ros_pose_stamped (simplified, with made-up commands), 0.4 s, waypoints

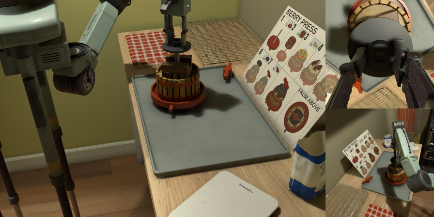R 586 -48 252, 0 0 -100, -70 71 0, 39. Base. Camera 246 -1202 772, 20 81 -56, 96 -26 -4
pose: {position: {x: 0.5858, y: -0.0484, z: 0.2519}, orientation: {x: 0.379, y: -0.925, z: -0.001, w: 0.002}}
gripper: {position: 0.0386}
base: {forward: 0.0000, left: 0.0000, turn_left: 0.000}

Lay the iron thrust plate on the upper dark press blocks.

pose: {position: {x: 0.5847, y: -0.0498, z: 0.2376}, orientation: {x: 0.383, y: -0.924, z: 0.001, w: -0.001}}
gripper: {position: 0.0283}
base: {forward: -0.0005, left: 0.0001, turn_left: 0.000}
